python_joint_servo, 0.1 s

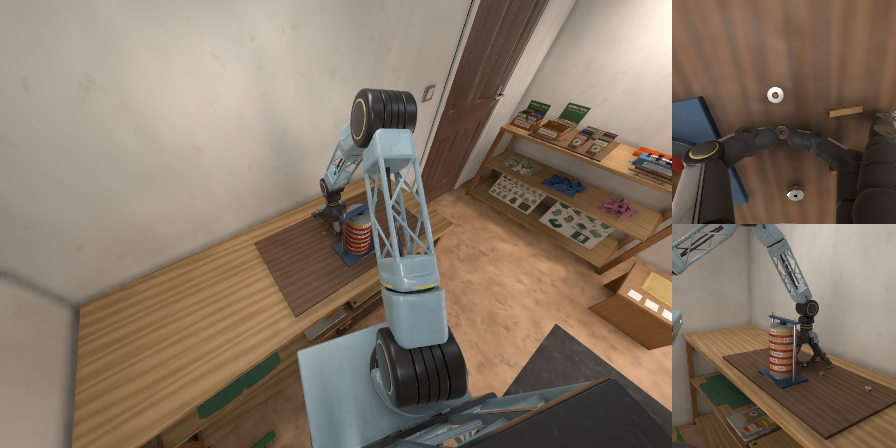R joints 10 49 10 102 -15 31 6, 732 -22 24, 1 0 -100, 100 8 1, 10, tips 0 -19 158, 30 119 162, 0 14 160, -30 119 162. Torso joints 515. Head -17 48. Camera 16 180 885, 64 -20 -74, -29 -96 0
arm.servo_j([0.166, 0.847, 0.179, 1.773, -0.266, 0.537, 0.098])
arm.gripper.move(0.010)
arm.move_thumb(0.000, -0.019, 0.158)
arm.move_index(0.030, 0.119, 0.162)
arm.move_middle(0.000, 0.014, 0.160)
arm.move_ring(-0.030, 0.119, 0.162)
torso.move(0.515)
head.move(-0.297, 0.838)

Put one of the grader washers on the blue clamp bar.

arm.servo_j([0.167, 0.841, 0.180, 1.775, -0.264, 0.541, 0.097])
arm.gripper.move(0.000)
arm.move_thumb(0.000, -0.015, 0.156)
arm.move_index(0.030, 0.111, 0.168)
arm.move_middle(0.000, 0.007, 0.157)
arm.move_ring(-0.030, 0.111, 0.168)
